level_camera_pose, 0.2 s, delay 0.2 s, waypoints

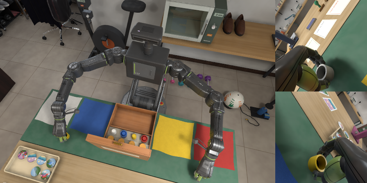R -464 1078 339, -16 98 -7, 12 -5 -99, 37, tips 15 20 124, 24 72 125, 7 72 125, -10 40 59, -21 40 54. L 375 1075 116, 7 98 -20, 55 13 83, 37, tips 15 -20 124, 23 -70 125, 6 -73 126, -10 -40 60, -21 -40 55. Base. Camera 1864, 1 84 54, 100 -1 0
R384769335484598493512495401037t500500500i500500500m500500500r500500500l500500500 L594769279507598480555513583037t500500500i500500500m500500500r500500500l500500500 B500500500

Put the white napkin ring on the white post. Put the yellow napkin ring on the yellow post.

R386761337484598493512495401023t501515497i499491498m500494498r500501498l500500499 L594764279507598480555513583022t501488498i500505499m500506499r500499497l500499497
